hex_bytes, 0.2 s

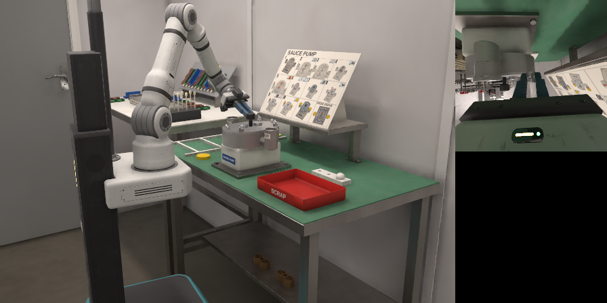R 77 353 1814, 55 50 -67, 77 0 64, 16. Base. Camera 529, 0 27 96, 100 2 0

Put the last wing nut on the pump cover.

6DA63174B8A3807864E91800800800
